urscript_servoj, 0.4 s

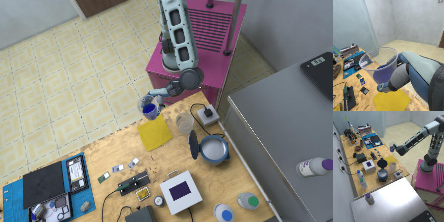R joints -23 4 10 124 113 -74 8, 746 19 241, 77 -19 -61, -23 -97 1, 55, tips 12 5 105, 18 74 105, 3 72 106, -10 69 102, -23 71 92. Camera 994 288 959, -33 -26 -91, -35 93 -14
servoj([-0.4025, 0.0635, 0.1735, 2.1581, 1.9768, -1.2841, 0.1449])
rq_move(80)
set_thumb([0.012, 0.005, 0.105])
set_index([0.018, 0.074, 0.105])
set_middle([0.003, 0.072, 0.106])
set_ring([-0.010, 0.069, 0.102])
set_little([-0.023, 0.071, 0.092])

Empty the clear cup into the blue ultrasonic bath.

servoj([-0.5112, 0.0898, 0.2735, 2.0580, 2.0767, -1.4526, 0.1516])
rq_move(126)
set_thumb([0.014, 0.023, 0.104])
set_index([0.018, 0.064, 0.105])
set_middle([0.003, 0.065, 0.105])
